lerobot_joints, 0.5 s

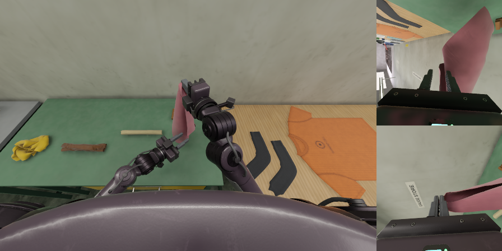R joints 2 8 -41 138 24 -48 -99, 488 11 1361, 90 42 -8, -8 -3 -100, 2. L joints -23 32 -22 119 -15 0 15, 414 24 1102, 66 -73 -17, 74 67 0, 33. Torso joints 944. Base. Head 0 56. Camera 124 1 1643, 56 0 -83, 0 -100 0
{"right_j1.pos": 2.1, "right_j2.pos": 8.4, "right_j3.pos": -41.3, "right_j4.pos": 137.9, "right_j5.pos": 23.8, "right_j6.pos": -48.4, "right_j7.pos": -98.5, "right_grip.pos": 2, "left_j1.pos": -23.5, "left_j2.pos": 31.6, "left_j3.pos": -22.2, "left_j4.pos": 119.2, "left_j5.pos": -15.5, "left_j6.pos": 0.2, "left_j7.pos": 15.0, "left_grip.pos": 30, "t1.pos": 944.2, "forward.pos": 0.0, "left.pos": 0.0, "turn_left.pos": 0.0, "pan.pos": -0.1, "tilt.pos": 56.1}

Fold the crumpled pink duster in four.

{"right_j1.pos": 2.1, "right_j2.pos": 8.5, "right_j3.pos": -41.3, "right_j4.pos": 137.9, "right_j5.pos": 23.7, "right_j6.pos": -48.3, "right_j7.pos": -98.4, "right_grip.pos": 0, "left_j1.pos": -21.3, "left_j2.pos": 29.9, "left_j3.pos": -23.6, "left_j4.pos": 117.6, "left_j5.pos": -15.7, "left_j6.pos": -0.8, "left_j7.pos": 14.4, "left_grip.pos": 27, "t1.pos": 944.2, "forward.pos": 0.0, "left.pos": 0.1, "turn_left.pos": 0.0, "pan.pos": -0.1, "tilt.pos": 56.0}
